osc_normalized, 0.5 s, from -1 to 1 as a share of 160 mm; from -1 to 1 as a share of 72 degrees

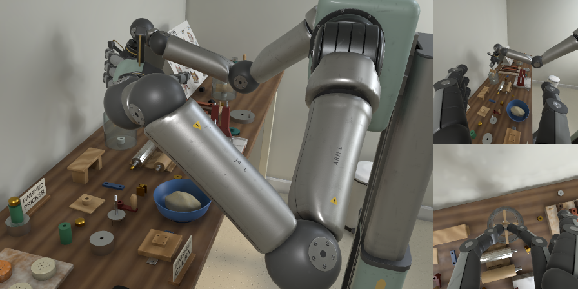R 776 -336 227, 44 -11 -89, -16 -99 5, 5, tips 0 -12 145, 23 91 138, 0 10 147, -23 92 138. L 439 225 504, 29 -95 -13, -95 -27 -11, 126, tips 0 76 145, 23 -74 147, 0 -74 147, -23 -74 147. Base. Camera 114 1001 792, 19 -86 -47, -97 -25 6

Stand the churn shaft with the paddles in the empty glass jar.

[-0.003, 0.005, -0.209, 0.000, 0.000, 0.000, 1.00, 0.000, 0.000, 0.000, 0.000, 0.000, 0.000, 0.000, 0.000, 0.000, 0.000, 0.000, 0.000, 0.000, 0.000, 0.000, 0.000, 0.000, 0.000, -1.00, 0.000, 0.000, 0.000, 0.000, 0.000, 0.000, 0.000, 0.000, 0.000, 0.000, 0.000, 0.000, 0.000, 0.000, 0.000]
